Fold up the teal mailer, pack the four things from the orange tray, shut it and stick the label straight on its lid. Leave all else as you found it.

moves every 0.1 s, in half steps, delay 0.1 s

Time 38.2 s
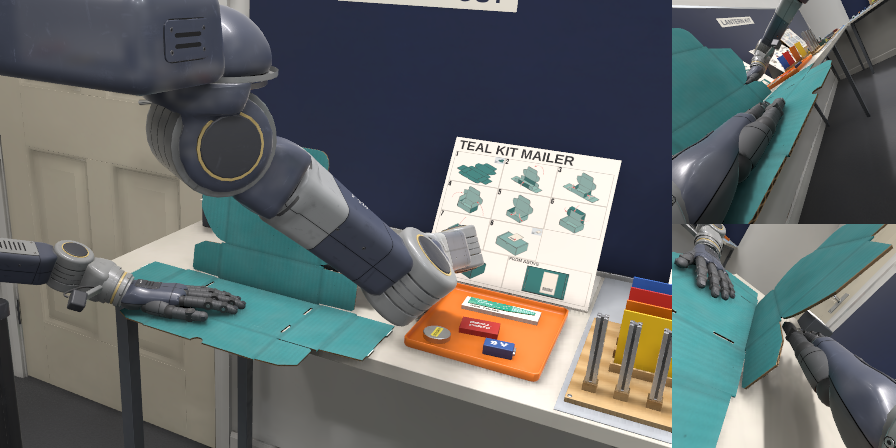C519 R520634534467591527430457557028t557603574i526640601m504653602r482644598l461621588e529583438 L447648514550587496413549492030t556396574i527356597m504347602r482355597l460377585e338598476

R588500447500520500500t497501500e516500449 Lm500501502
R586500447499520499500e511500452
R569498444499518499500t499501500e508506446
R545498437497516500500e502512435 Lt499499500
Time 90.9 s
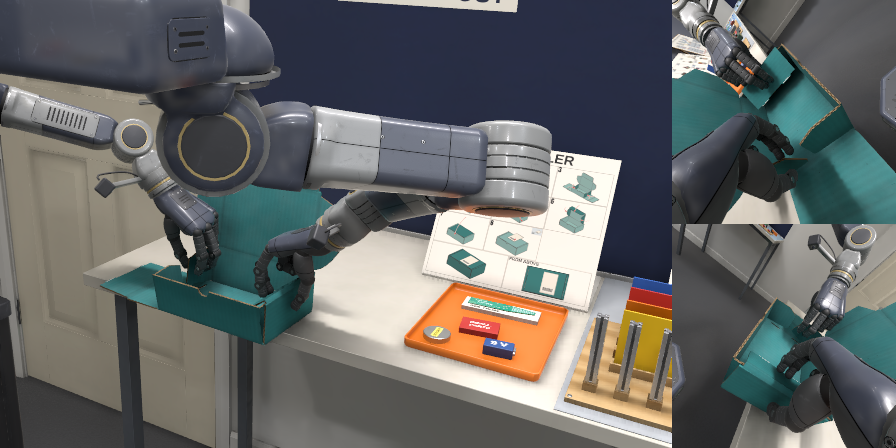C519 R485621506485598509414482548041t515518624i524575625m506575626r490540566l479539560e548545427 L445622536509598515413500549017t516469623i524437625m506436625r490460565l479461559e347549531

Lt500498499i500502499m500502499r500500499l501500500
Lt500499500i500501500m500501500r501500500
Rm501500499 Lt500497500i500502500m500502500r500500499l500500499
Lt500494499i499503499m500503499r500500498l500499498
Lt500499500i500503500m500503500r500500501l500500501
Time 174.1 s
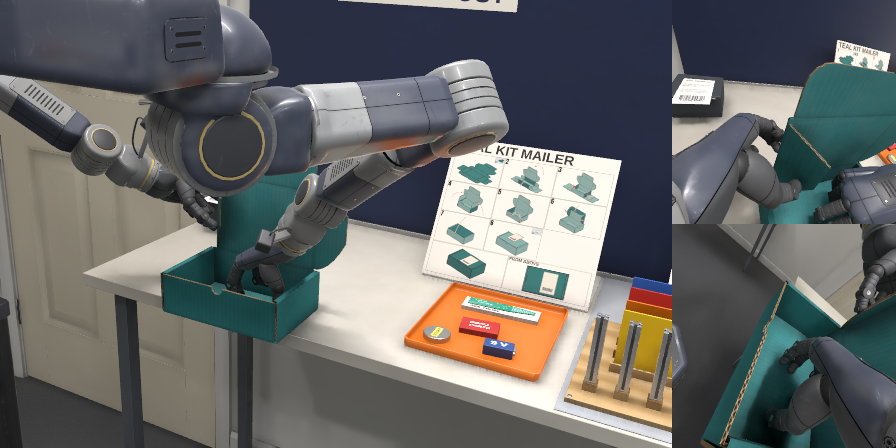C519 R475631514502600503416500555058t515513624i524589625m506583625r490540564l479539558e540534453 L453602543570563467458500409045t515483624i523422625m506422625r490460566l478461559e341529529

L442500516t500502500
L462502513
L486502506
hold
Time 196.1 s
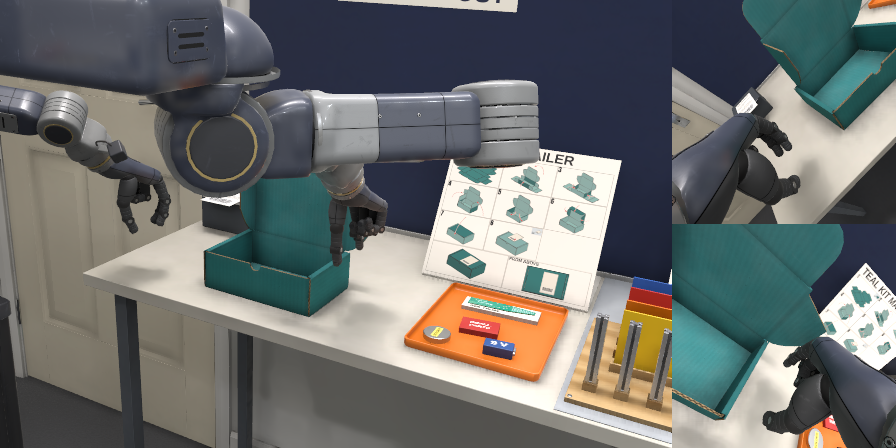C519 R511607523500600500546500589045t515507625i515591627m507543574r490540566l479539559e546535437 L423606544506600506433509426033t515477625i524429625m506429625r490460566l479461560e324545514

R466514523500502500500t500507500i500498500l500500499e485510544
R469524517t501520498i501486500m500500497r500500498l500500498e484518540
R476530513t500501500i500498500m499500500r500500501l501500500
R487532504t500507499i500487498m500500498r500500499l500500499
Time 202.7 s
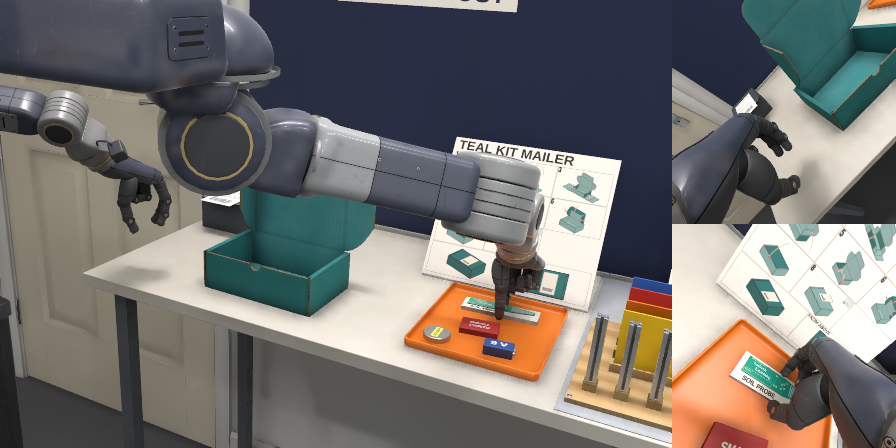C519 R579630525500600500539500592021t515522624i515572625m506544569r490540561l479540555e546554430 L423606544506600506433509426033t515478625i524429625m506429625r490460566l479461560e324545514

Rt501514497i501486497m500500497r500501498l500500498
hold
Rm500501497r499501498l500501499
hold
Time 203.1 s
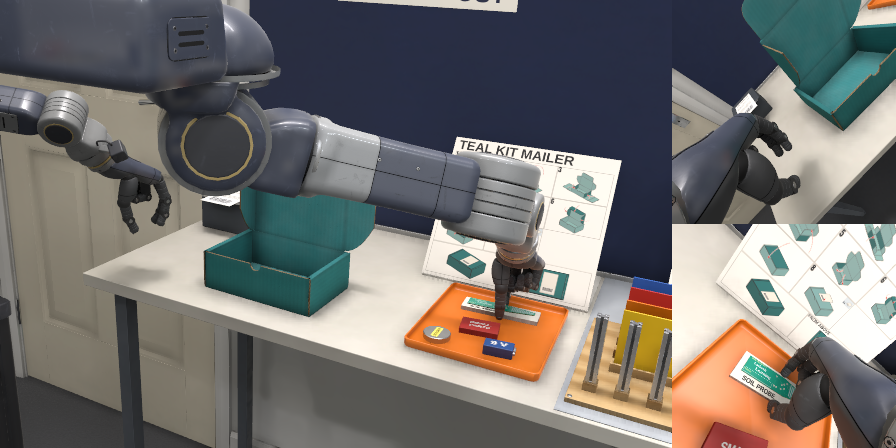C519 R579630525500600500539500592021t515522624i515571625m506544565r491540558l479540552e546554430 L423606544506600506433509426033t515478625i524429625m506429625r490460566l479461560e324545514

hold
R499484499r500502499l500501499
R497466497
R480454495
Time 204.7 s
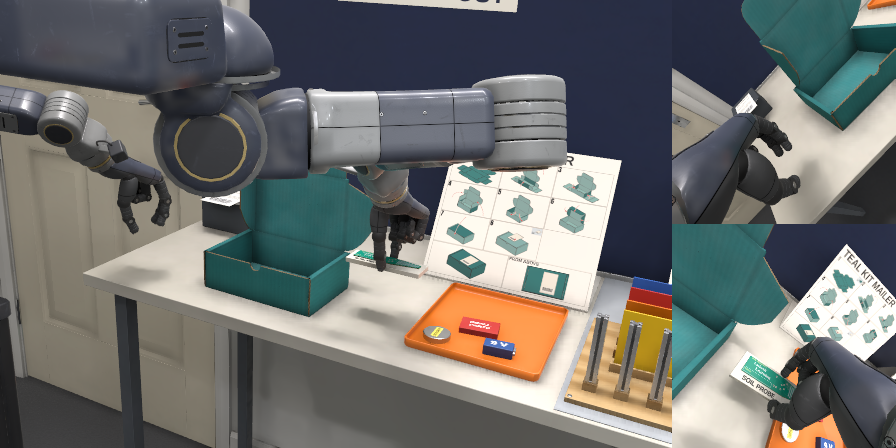C519 R525606516500600501547499588021t516522624i515571625m506545563r490542556l478542551e548532423 L423606544506600506433509426033t515478625i524429625m506429625r490460566l479461560e324545514

R411498545499500501500e481518591
R413504552e474520595
R416504555e464516599
R416502555t500513497r500501500e457514595
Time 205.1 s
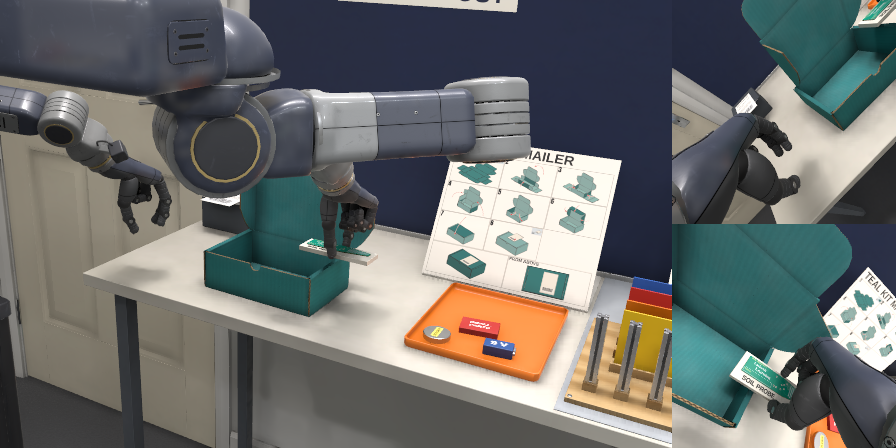C519 R506606526500600500547500588021t516522624i515571625m506545563r490542556l478542551e545535442 L423606544506600506433509426033t515478625i524429625m506429625r490460566l479461560e324546514

R416506555e450514591
R424522549e449526578
R437538539e453530563
R452560526
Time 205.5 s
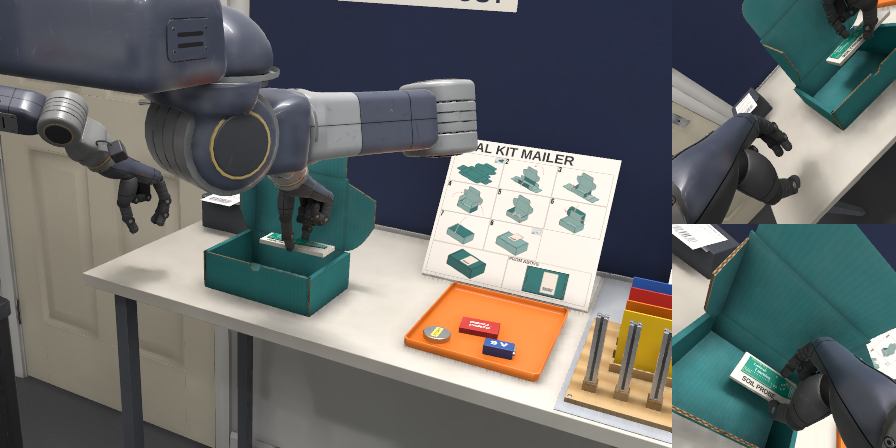C519 R488610539500600500547500588021t515522624i515571625m506545563r490543556l478542551e534539462 L423606544506600506433509426033t515478625i524429625m506429625r490460566l479461560e324545514

R468574516
R482568507
R490556502e480532512
R496540499e487518507
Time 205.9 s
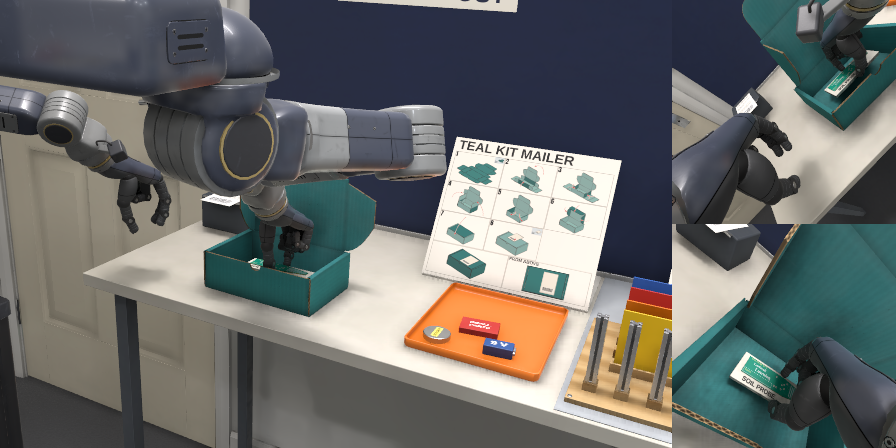C519 R482625542500600500547500588021t515522624i515571625m506545563r490543556l478542551e527549469 L423606544506600506433509426033t515478625i524429625m506429625r490460566l479461560e324545514

R500526497
R501512499
hold
hold
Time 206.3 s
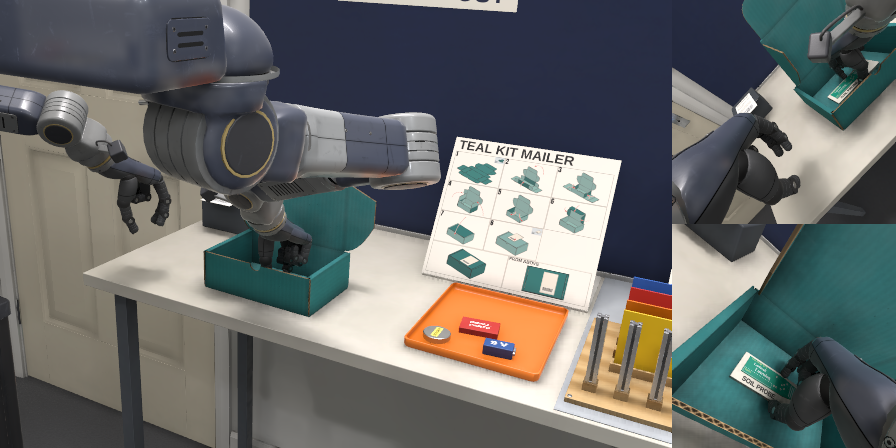C519 R481630543500600500547500588021t515522624i515571625m506545563r490543556l478542551e525552470 L423606544506600506433509426033t515478625i524429625m506429625r490460566l479461560e324545514

hold
hold
hold
R503498497
hold
hold
R500498497
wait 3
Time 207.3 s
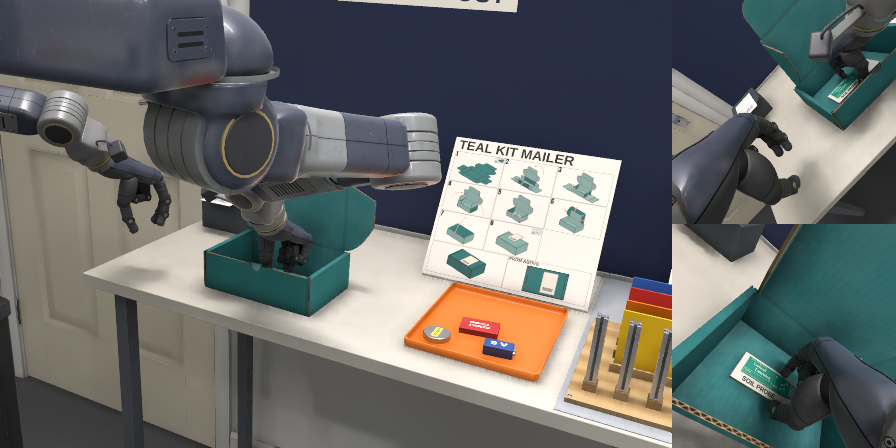C519 R482630542500600500547500588021t515522624i515571625m506545563r490543556l478542551e526552470 L423606544506600506433509426033t515478625i524429625m506429625r490460566l479461560e324545514

Rt500510498i501490498
Rt500503500i500497500
Rt500499500i500501500
Rt500498500i500502500
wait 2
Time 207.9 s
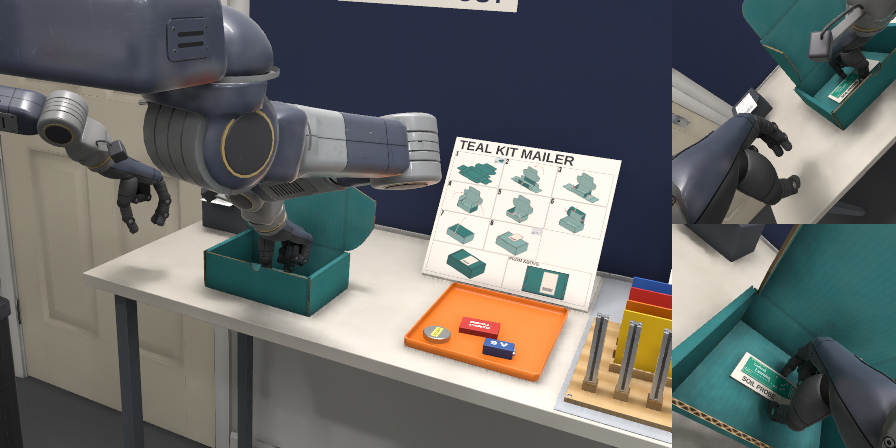C519 R482630542500600500547500588024t515520624i514573625m506545563r490543556l478542551e526552470 L423606544506600506433509426033t515478625i524429625m506429625r490460566l479461560e324545514

Rt500496500i500504500m500499503r500499502l500499501
Rm500499506r500497504l500499503
Rm500500506r500498506l501497504
Rm500500506r500499505l501499505
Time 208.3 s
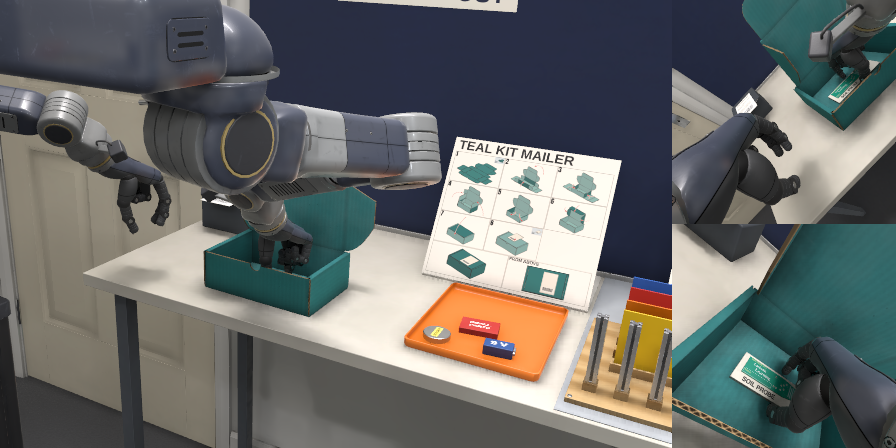C519 R482630542500600500547500588029t514516624i514577625m506544568r490540560l478540554e526552470 L423606544506600506433509426033t515478625i524429625m506429625r490460566l479461560e324545514

R500498497t501497500i501503500m500500506r500500504
R500492497r500500503l500500502
R500478497i500503500l500500502
R501444499t500499500r500500502
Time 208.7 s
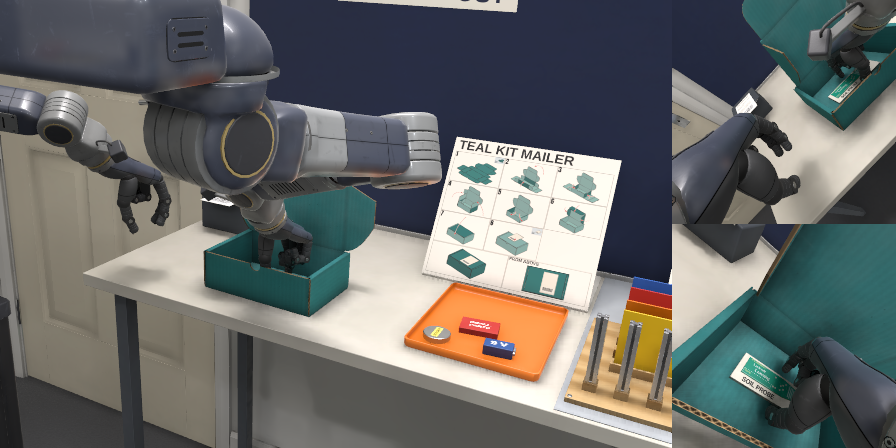C519 R481629542500600500547500588033t515514624i515580625m506544574r490540564l479539557e526551470 L423606544506600506433509426033t515478625i524429625m506429625r490460566l479461560e324545514

R503410497l500500502e516448496
R513402490e518442490
R529414481e528450474
R556442465e542466451
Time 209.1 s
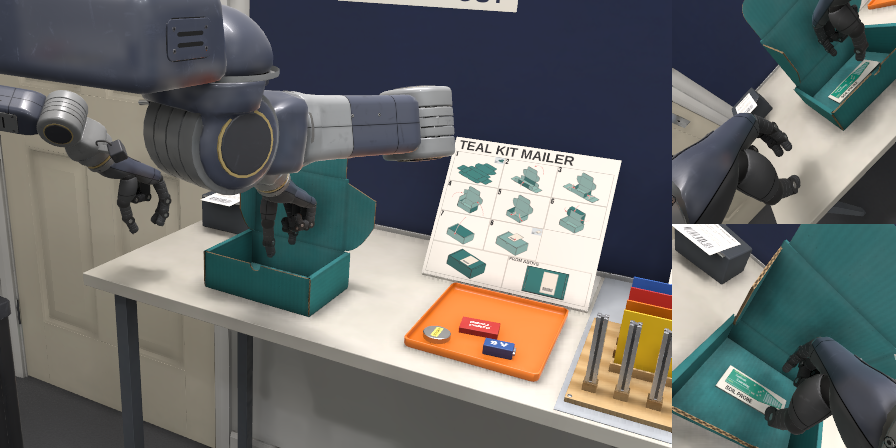C519 R483610541500600500547500588034t515513624i515581625m506544574r490540566l478539559e529542468 L423606544506600506433509426033t515478625i524429625m506429625r490460566l479461560e324545514

R579472448e556480429
R588490441e556486414
R588498438e550488406
R588500438e543488402
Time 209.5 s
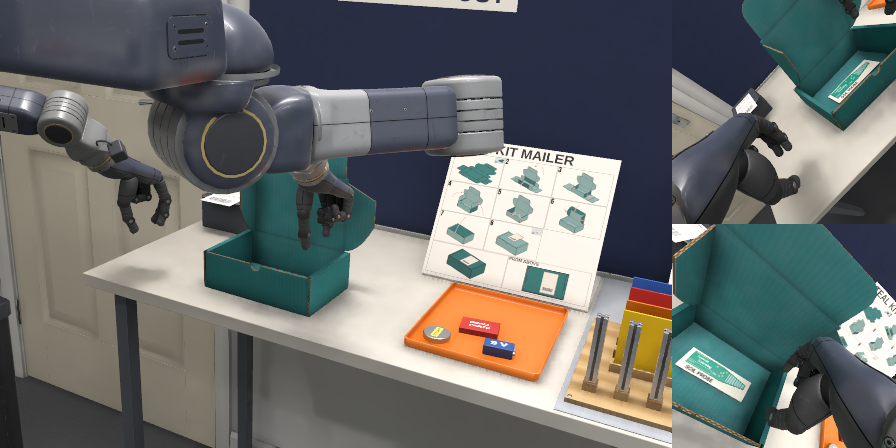C519 R503604528500600500547500588034t515513624i515581625m506544574r490540566l478539559e543535447 L423606544506600506433509426033t515478625i524429625m506429625r490460566l479461560e324545514

R588500438e534490399
R588500441e524484404
R590504445500498500500t500499500e516486406
R594510458500494500500e509490416
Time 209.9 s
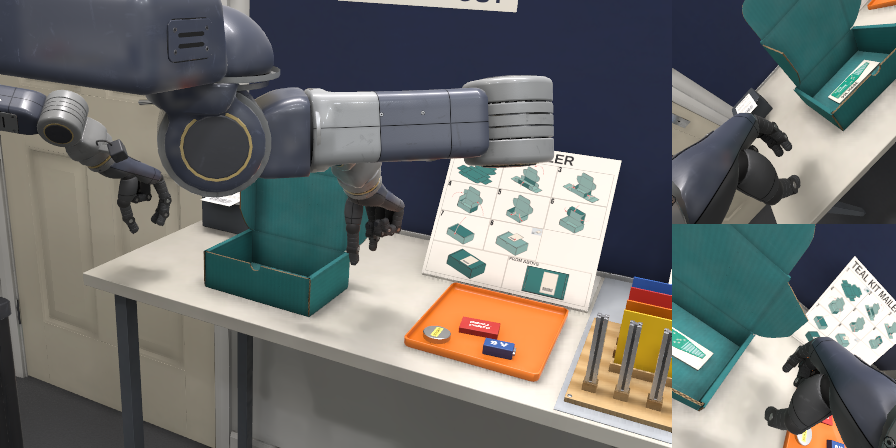C519 R520605517500600500546500589034t515513624i515581625m506544574r490540566l478539559e548533430 L423606544506600506433509426033t515478625i524429625m506429625r490460566l479461560e324545514

R597516469500490500500i500501500e502490435
R602520479500488500500
R602522485500486500500t500499500
R602524487500486500500
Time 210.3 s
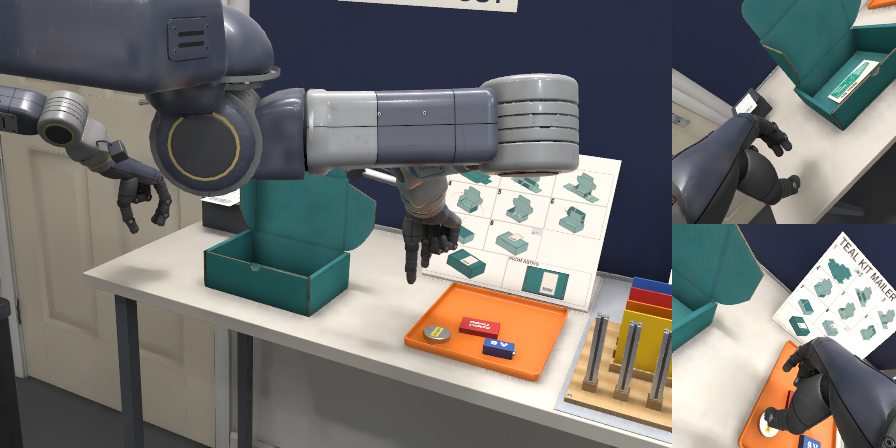C519 R543609510499600500539500592035t515512624i515582625m506544574r490540566l478539559e548531414 L423606544506600506433509426033t515478625i524429625m506429625r490460566l479461560e324545514

R600524486501486499500e500514489
R585520488501488499500
R562514491500490497500
R534508494499494499500
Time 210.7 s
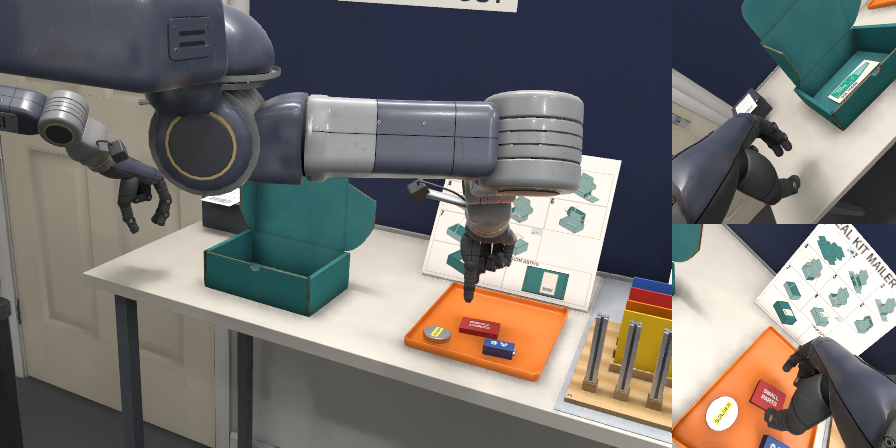C519 R563614508499600500531500595036t515512624i515582625m506544574r490540566l478539559e548534410 L423606544506600506433509426033t515478625i524429625m506429625r490460566l479461560e324545514

hold
hold
hold
hold
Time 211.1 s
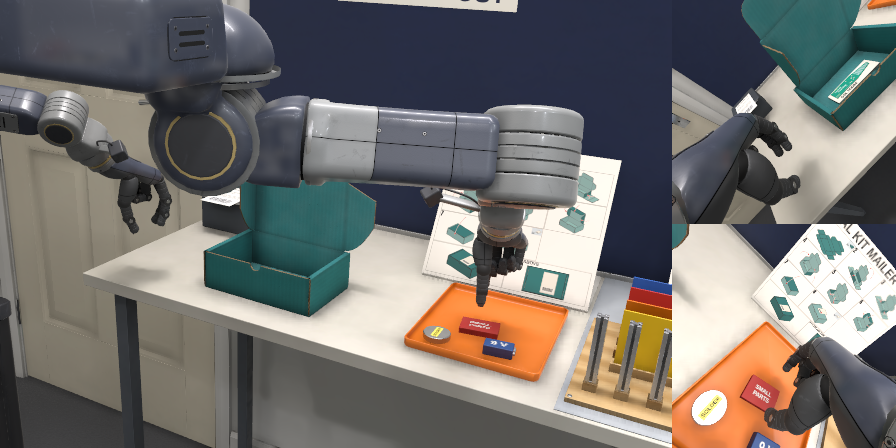C519 R566615507500600500529500596036t515512624i515582625m506544574r490540566l478539559e548537409 L423606544506600506433509426033t515478625i524429625m506429625r490460566l479461560e324545514

hold
hold
R496498499
hold
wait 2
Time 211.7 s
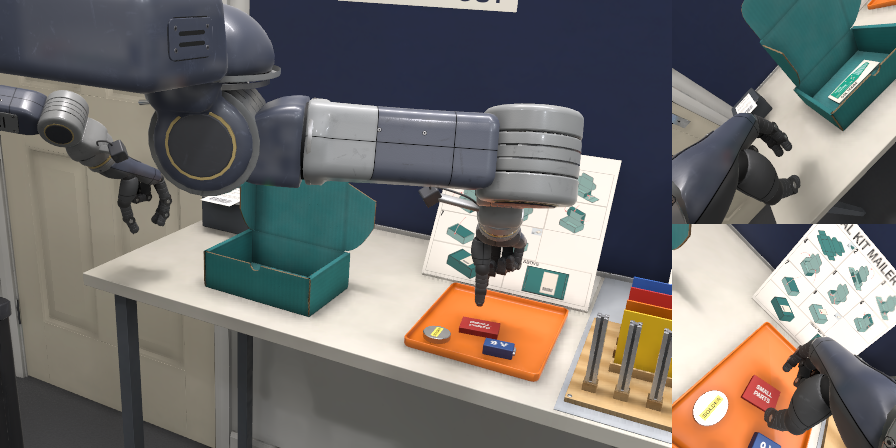C519 R565615507500600500529500596036t515512624i515582625m506544574r490540566l478539559e548537409 L423606544506600506433509426033t515478625i524429625m506429625r490460566l479461560e324545514

R501526499
R506554497500502500500e500530511
R506562497e499536513
R504556499501502499500e499534516
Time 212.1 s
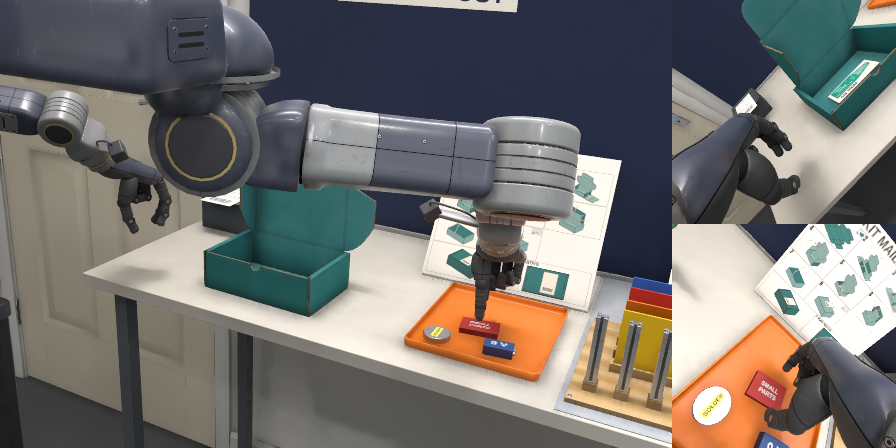C519 R567624507500600500530500595036t515512624i515582625m506544574r490540566l478539559e548542411 L423606544506600506433509426033t515478625i524429625m506429625r490460566l479461560e324545514

R500540500
R499520499
hold
hold
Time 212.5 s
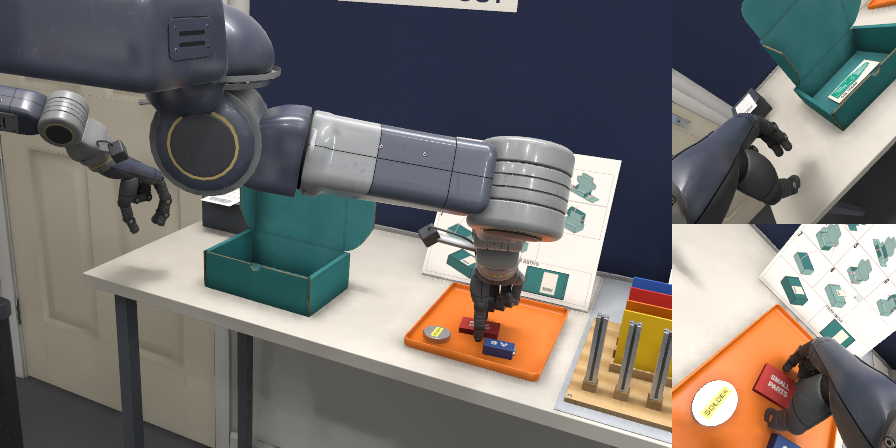C519 R567630507500600500530500595036t515512624i515582625m506544574r490540566l478539559e548546412 L423606544506600506433509426033t515478625i524429625m506429625r490460566l479461560e324545514

Rt500503500i500497500
Rt500506500i501494500
Rt500503500i500498500
Rt500505500i500495500
Rt500502500i500498500
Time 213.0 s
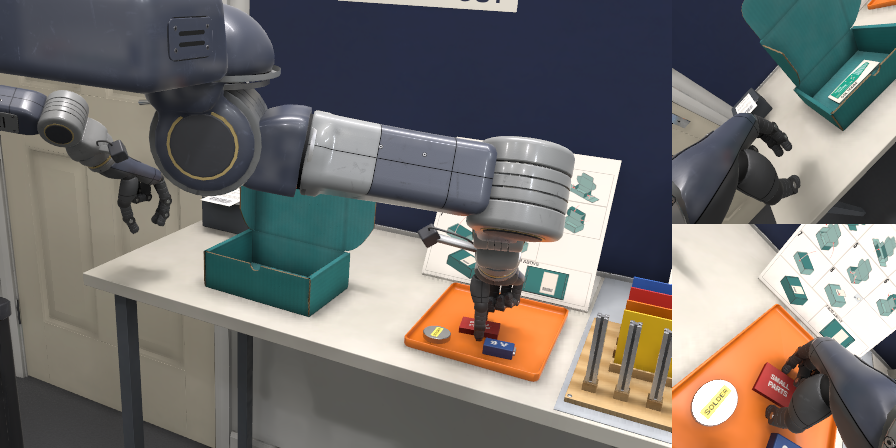C519 R567630507500600500530500595030t515516624i515577625m506544574r490540566l478539559e548546412 L423606544506600506433509426033t515478625i524429625m506429625r490460566l479461560e324545514

R499500499t500503500i500496500
hold
Rt500502500
Rt500508499i501493499m500500498r500500498l501500499
Rt501514498i502487498m500500497r500500497l501500497
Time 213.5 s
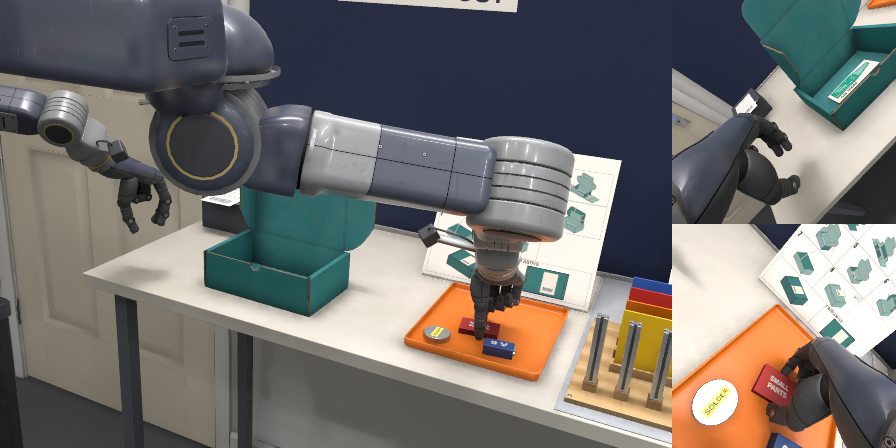C519 R567630507500600500530500595026t515518624i515574625m506544574r490540566l478539559e548546412 L423606544506600506433509426033t515478625i524429625m506429625r490460566l479461560e324545514

Rt501514497i502487497m500500497
Rt501514497i501486497m500500497r500500497l501500497
Rm500500497r500500497
Rm500500497l500500498
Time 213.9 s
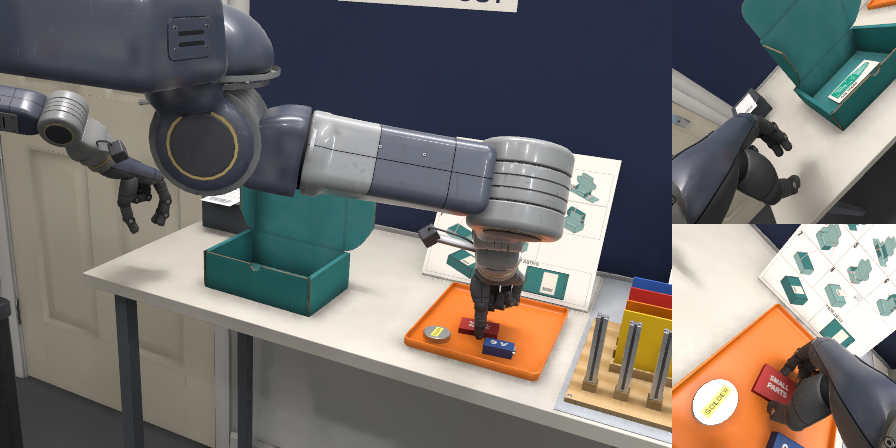C519 R567630507500600500530500595022t515521624i516572625m506544570r490540563l479539556e548546412 L423606544506600506433509426033t515478625i524429625m506429625r490460566l479461560e324545514

Rm500500497r500500497l500500498
hold
Rm500500497r500501497l500501498
hold
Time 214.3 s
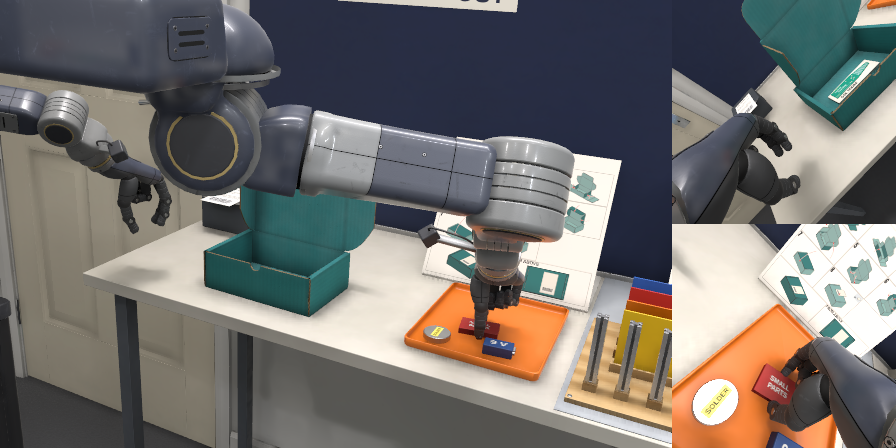C519 R567630507500600500530500595022t515521624i515572625m506544566r491540559l479539554e548546412 L423606544506600506433509426033t515478625i524429625m506429625r490460566l479461560e324545514

Rm500500497l500501498
R499496499m500501498r499501498
R499482499
R496466499
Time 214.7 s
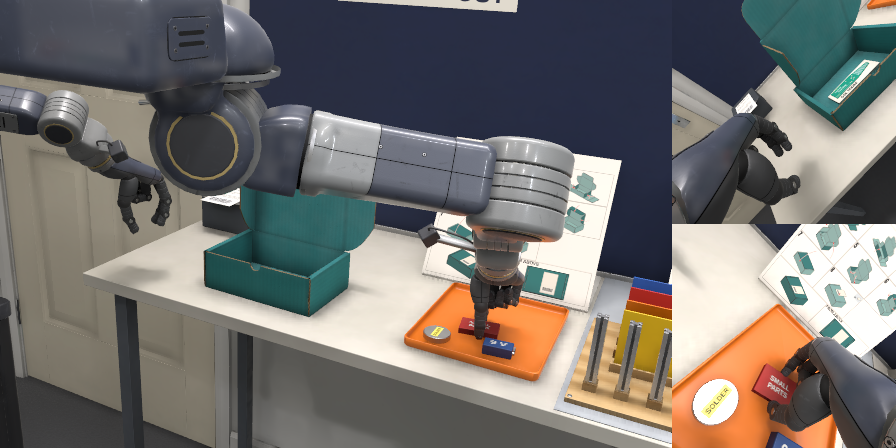C519 R567630507500600500530500595022t515521624i515572625m506544563r490541557l479540552e548546412 L423606544506600506433509426033t515478625i524429625m506429625r490460566l479461560e324545514

R479454502500504500500r500502499l500501499
R455448503500506500500e503450500
R429450506500508500500e502446510
R412456510499510501500
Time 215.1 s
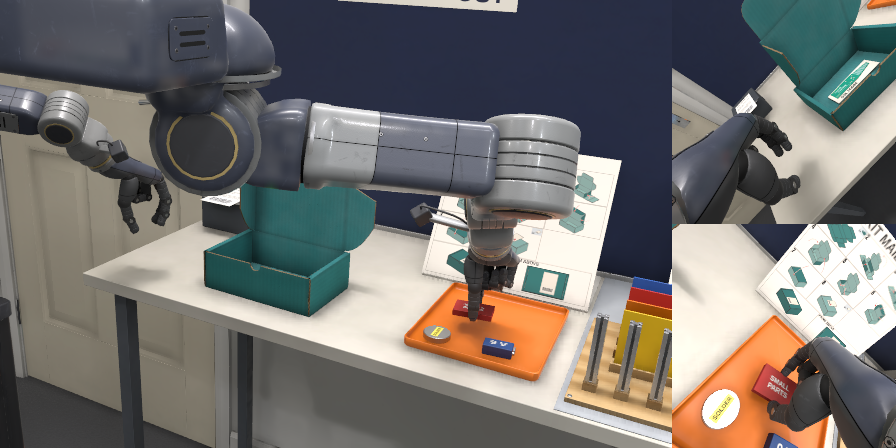C519 R562621508500600500533500595023t515521624i515572625m506545563r490543556l478541551e548538411 L423606544506600506433509426033t515478625i524429625m506429625r490460566l479461560e324545514

R404458510499512501500
R403458511500512500500
R404462512501512501500
R405466517501512501500e501494545
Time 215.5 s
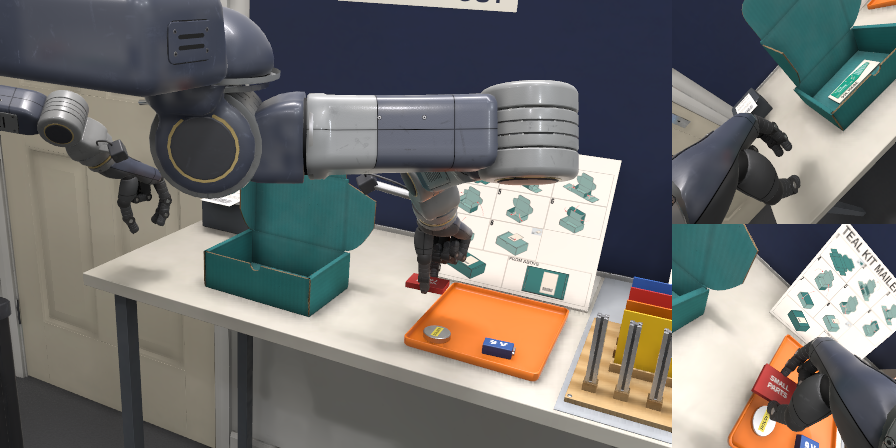C519 R542611510500600500540500592023t515521624i515572625m506545563r490543556l478541550e549533414 L423606544506600506433509426033t515478625i524429625m506429625r490460566l479461560e324545514

R407474524500508500500
R408482534500506500500
R411494545499504501500e486514592
R414500553e479510599
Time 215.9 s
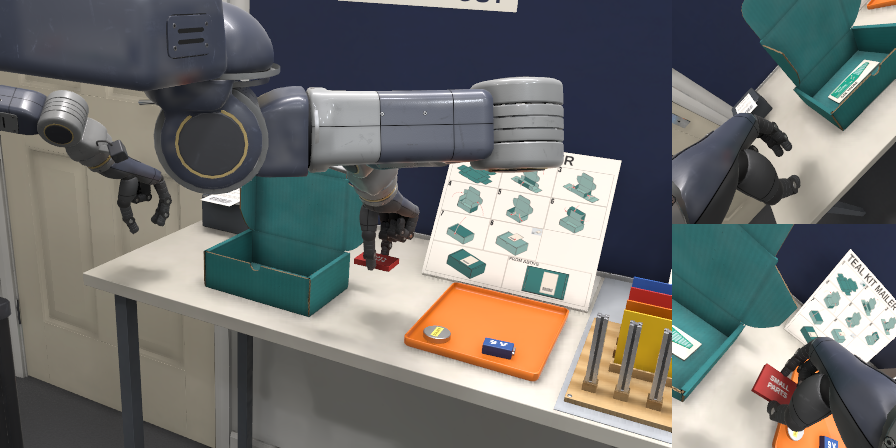C519 R521606516500600501546499589023t515521624i515572625m506545563r490543556l478541550e548533427 L423606544506600506433509426033t515478625i524429625m506429625r490460566l479461560e324545514

R414502559e470516602
R416506558e463518598
R421518552e456520591
R430530546e454526578
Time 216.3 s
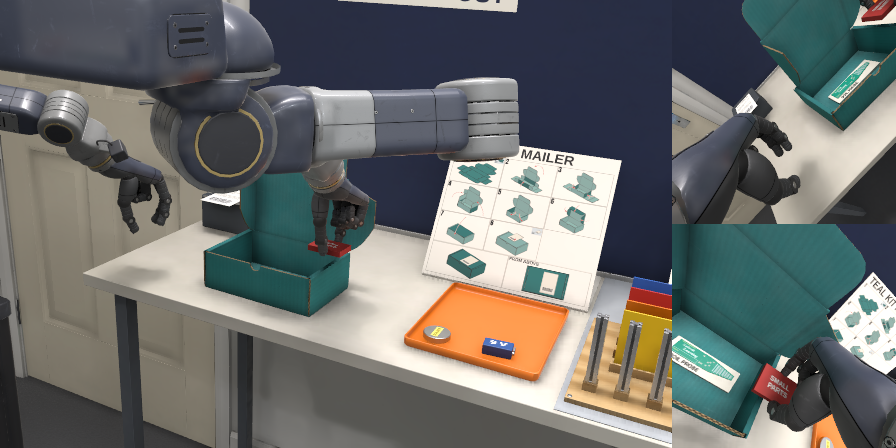C519 R500607531500600500547500588023t515521624i515572625m506545563r490543556l478541550e539537454 L423606544506600506433509426033t515478625i524429625m506429625r490460566l479461560e324546514

R445550533
R461570520
R476568510
R490554502e485528513
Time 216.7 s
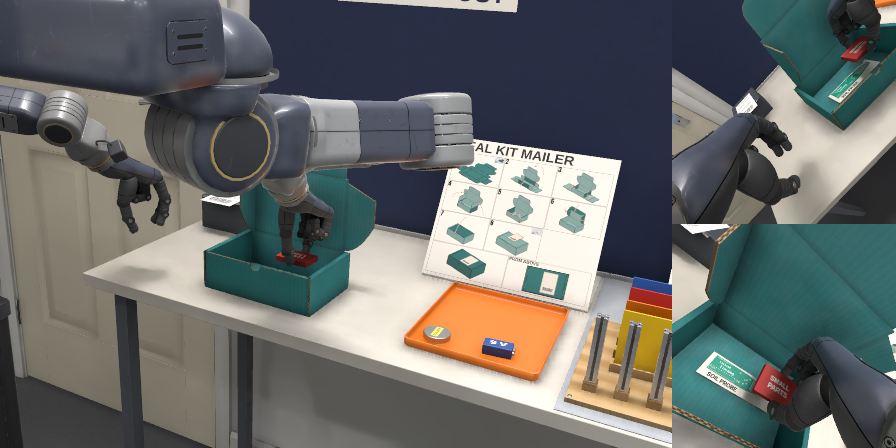C519 R490618538500600499547501588023t515521624i515572625m506545563r490543556l478541550e533545463 L423606544506600506433509426033t515478625i524429625m506429625r490460566l479461560e324545514

R497540500
R501528499
R500514497
hold
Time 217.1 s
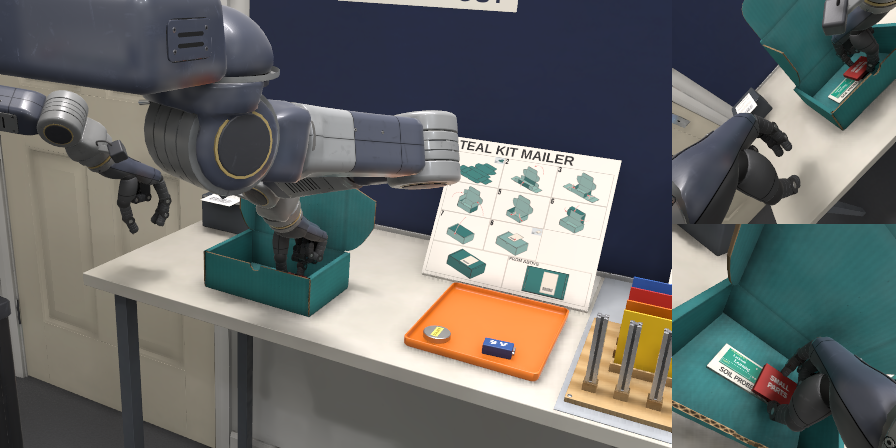C519 R488628539500600500547500588023t515521624i515572625m506545563r490543556l478541550e531550464 L423606544506600506433509426033t515478625i524429625m506429625r490460566l479461560e324545514

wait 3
R501498499
R503498497
hold
hold
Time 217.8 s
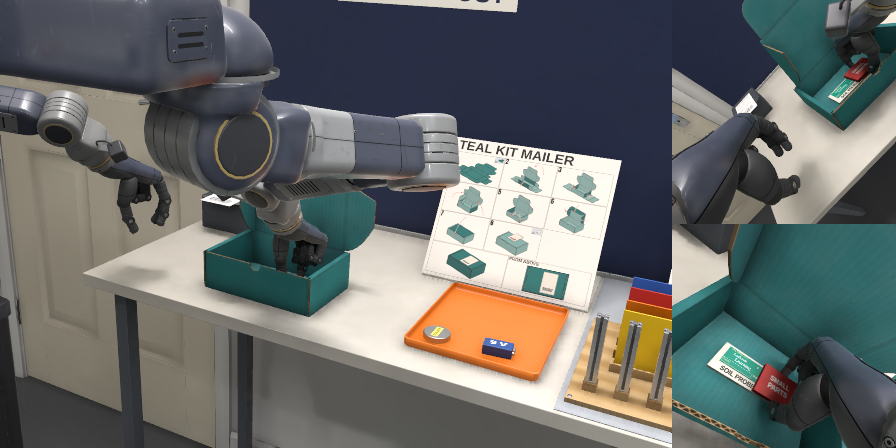C519 R488628539500600500547500588023t515521624i515572625m506545563r490543556l478541550e531550464 L423606544506600506433509426033t515478625i524429625m506429625r490460566l479461560e324545514

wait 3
Rt500513498i501488498
Rt500511498i501489498
Rt500508499i501492499
Rt501503500i501497500
Rt500499500i500501500
Rt500498500i500501500
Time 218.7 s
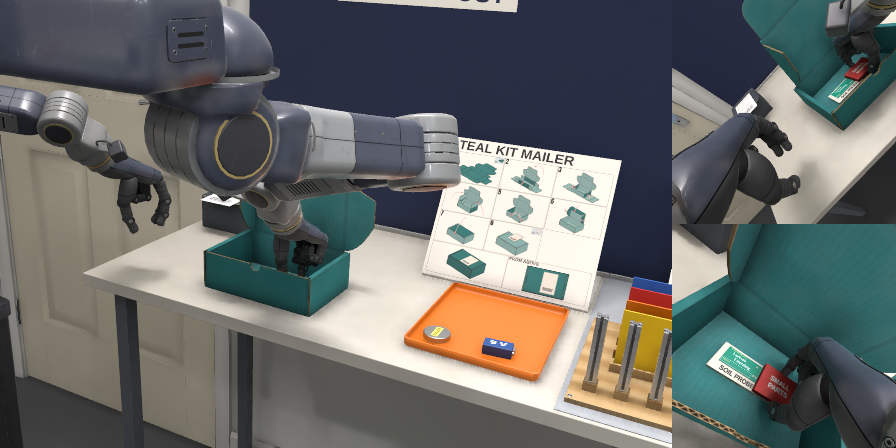C519 R488628539500600500547500588024t515520624i515573625m506545563r490543556l478541550e531550464 L423606544506600506433509426033t515478625i524429625m506429625r490460566l479461560e324545514

hold
hold
Rt500497500i500503500
hold
Rm500500501r500499501l500500501
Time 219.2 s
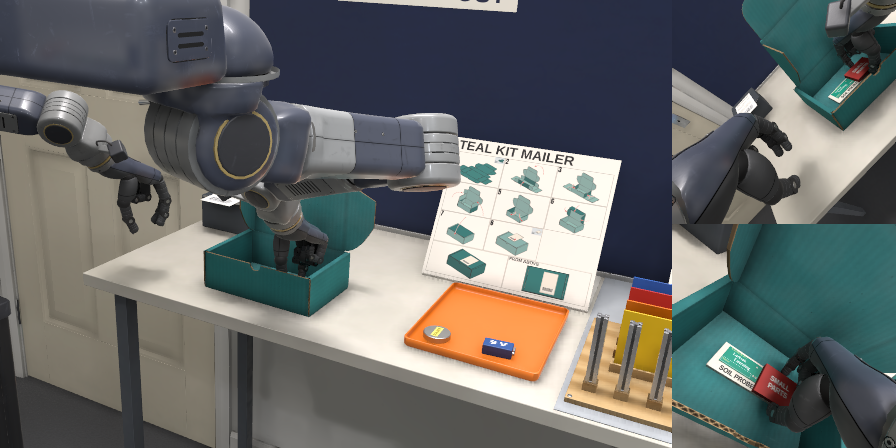C519 R488628539500600500547500588027t515518624i515575625m506545563r490543556l478541550e531550464 L423606544506600506433509426033t515478625i524429625m506429625r490460566l479461560e324545514

Ri500502500m500499505r500498504l501498503
Rt500497500i500504500m500500506l500499504
R500492497m500500506r500498506l501498504
R500478497m500500506r500500504l500499505
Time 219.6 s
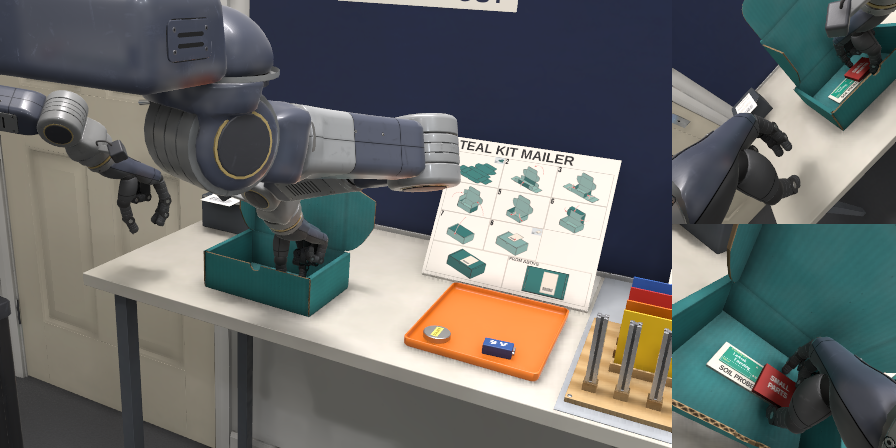C519 R488628539500600500547500588033t515514624i515579625m506544568r490541559l478540554e531550464 L423606544506600506433509426033t515478625i524429625m506429625r490460566l479461560e324545514

R501442499m500499505r500500504
R503412497r500500502l500501503e514446494
R518408487r500500502l501500502e520442483
R538422476r500500502e531452463
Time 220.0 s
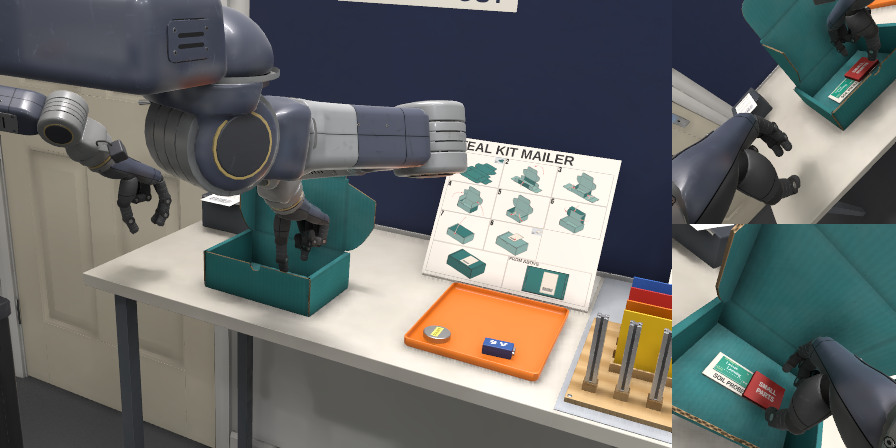C519 R489616539500600500547500588034t515513624i515581625m506544574r490541564l478539558e533544463 L423606544506600506433509426033t515478625i524429625m506429625r490460566l479461560e324545514

R563450461e542466437
R581478445r500499501e546480419
R587492437e546486405
R587500434e537490402
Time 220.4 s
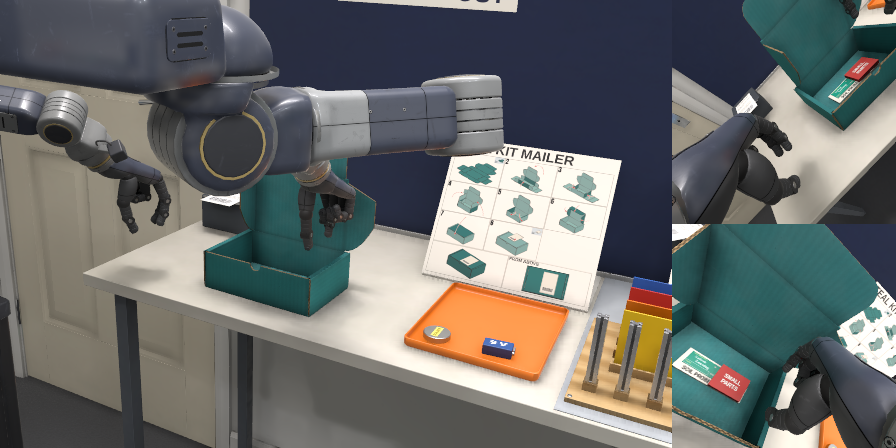C519 R501604531500600500547500588034t515513624i515581625m506543574r490541566l479539560e541535450 L423606544506600506433509426033t515478625i524429625m506429625r490460566l479461560e324545514

R586500435e530490398
R587502437t500501500i500499500e521490398
R588506441500498500500e512486405
R590510445500494500500e505486409
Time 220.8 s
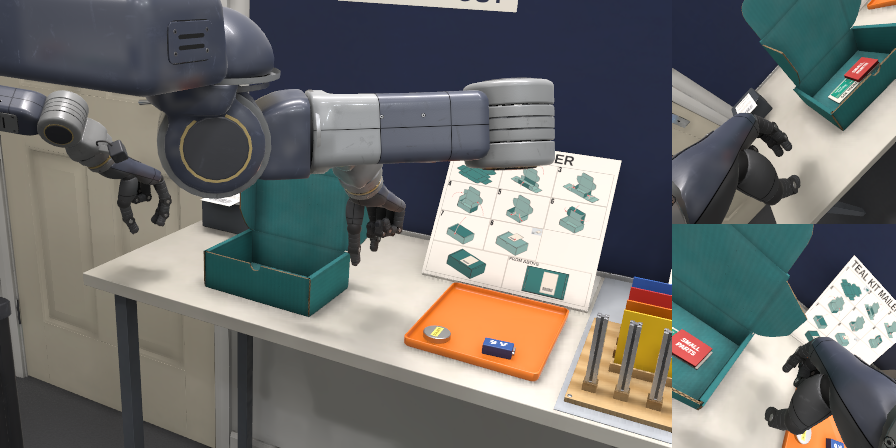C519 R521605516500600500547500588034t515513624i515581625m506543574r490540566l479539560e548533427 L423606544506600506433509426033t515478625i524429625m506429625r490460566l479461560e324545514

R591516447500494500500t501505500i501495500e499490415
R591518449500492500500t500503500i500497500e494488432
R593520451500492500500t500504500i500496500e492486439
R593520451500492500500e491488452
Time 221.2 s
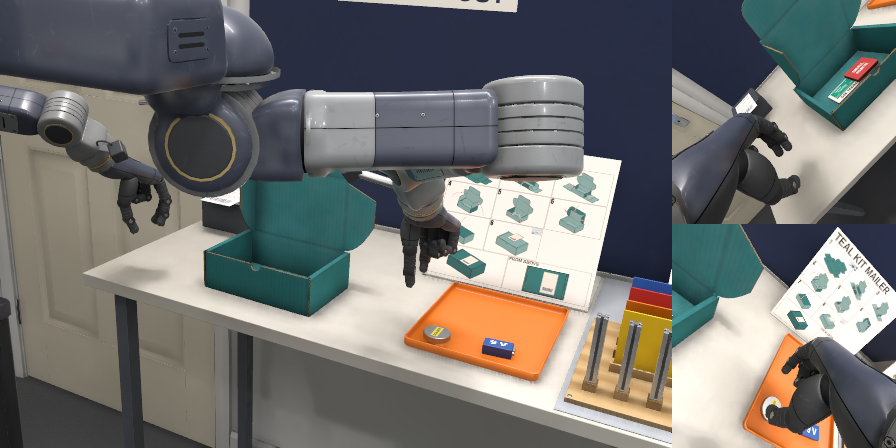C519 R544609503499600500541500591029t515516624i515577625m506543574r490540566l479539560e547529404 L423606544506600506433509426033t515478625i524429625m506429625r490460566l479461560e324545514

R593520451500490500500t500503500i500496500e491494458
R591518452501490499500i500499500e493510465
R576516459500492497500t500503500i500496500e494520469
R556512468t500501500i500501500e495532476
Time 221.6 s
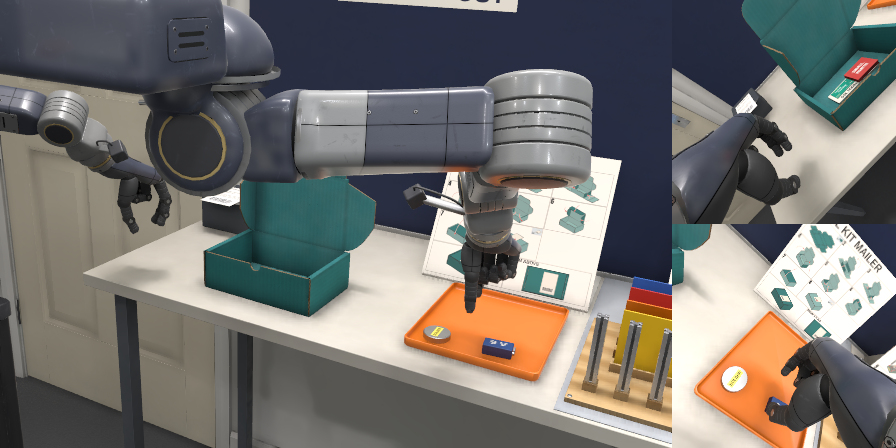C519 R564613492500600500536500593024t515519624i515574625m506543574r490540566l479539560e545531396 L423606544506600506433509426033t515478625i524429625m506429625r490460566l479461560e324545514

R528506483500496500500t500499500i500501500e497520486
R507500493t500499500e500504500
R499498499e501502504
hold
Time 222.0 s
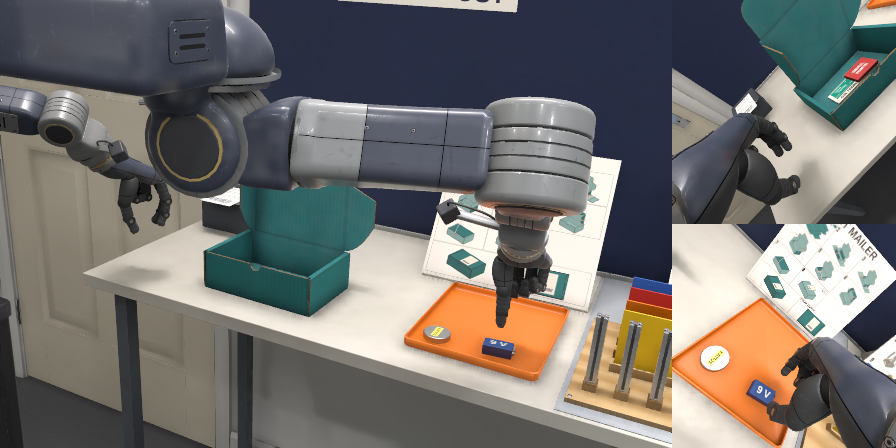C519 R570615489499600500534500594024t515519624i515574625m506543574r490540566l479539560e545533394 L423606544506600506433509426033t515478625i524429625m506429625r490460566l479461560e324545514

hold
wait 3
R497498500
hold
hold
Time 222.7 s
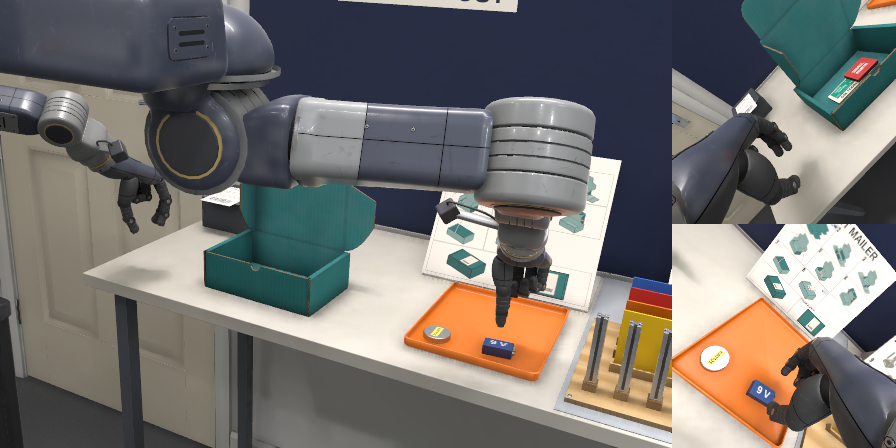C519 R570615489500600500533500594024t515519624i515574625m506543574r490540566l479539560e545534394 L423606544506600506433509426033t515478625i524429625m506429625r490460566l479461560e324545514

hold
R497526500
R496552501
R494562503
R496556501t500501500i500499500e504526518
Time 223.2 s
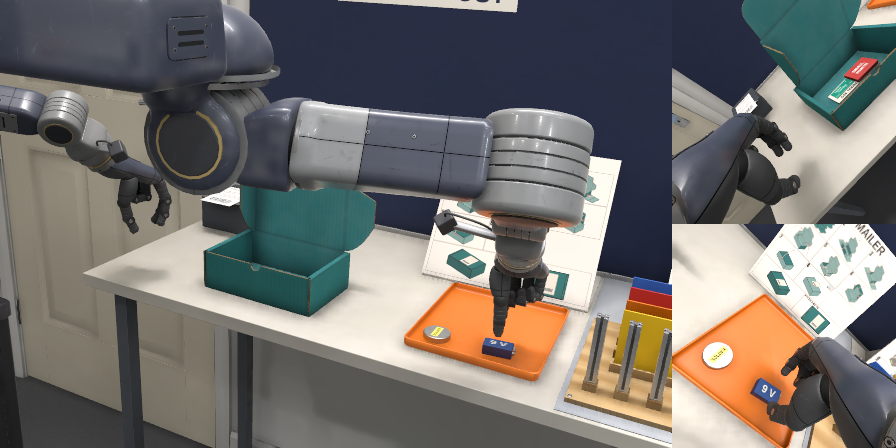C519 R569621489500600500533500594024t515519624i515574625m506543574r490540566l479539560e545537395 L423606544506600506433509426033t515478625i524429625m506429625r490460566l479461560e324545514

R497538500e503516514
R500518500
R499508499
hold
